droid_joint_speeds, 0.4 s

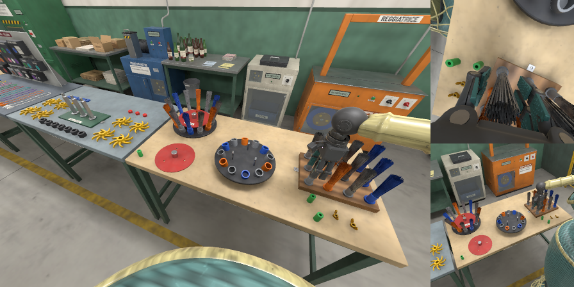R joints 118 56 60 119 101 78 -34, 641 -260 123, 0 -1 -100, 100 2 0, 57. Torso joints 622. Base. Camera 131 23 627, 72 21 -67, 28 -96 0

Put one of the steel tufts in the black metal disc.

[-0.03, 0.00, -0.03, 0.01, -0.05, -0.05, 0.01, 0.83, 0.000, 0.000, 0.000, 0.000]
